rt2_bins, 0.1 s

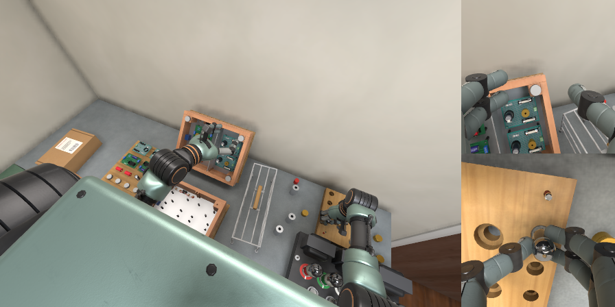R 487 -251 857, 0 -1 -100, -18 98 0, 9, tips 0 -12 144, 12 14 146, -12 15 146. L 472 220 1193, 90 -20 -38, -25 -96 -10, 59, tips 0 39 146, 12 -37 147, -12 -37 147. Base. Camera 117 31 1681, 50 24 -83, 43 -90 0

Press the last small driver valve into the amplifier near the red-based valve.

0 128 128 131 128 128 128 255 128 128 128 128 128 128 128 128 128 128 128 128 128 128 128 135 128 128 128 128 128 128 128 128 128 128 128 128
